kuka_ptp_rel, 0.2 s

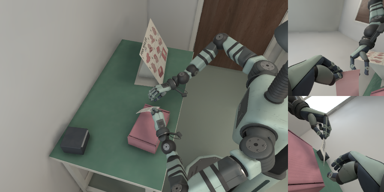R joints 92 48 55 109 -19 13 -97, 545 -56 926, 42 45 -79, 54 58 61, 16, tips 13 25 104, 18 54 105, 3 54 106, -11 54 102. L joints 66 49 65 111 -54 0 -121, 503 42 965, 63 -68 -38, -26 28 -92, 0, tips 13 -34 103, 19 -41 105, 5 -41 104, -8 -36 47. Torso joints 724. Base. Camera 308 656 1830, 25 -60 -76, -92 -38 0

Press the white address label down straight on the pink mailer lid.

R: PTP_REL {A1 -0.01, A2 0.00, A3 -0.01, A4 0.05, A5 -0.03, A6 0.06, A7 -0.04}
L: PTP_REL {A1 -2.42, A2 -0.49, A3 -0.94, A4 -2.05, A5 -2.59, A6 -2.40, A7 -0.52}
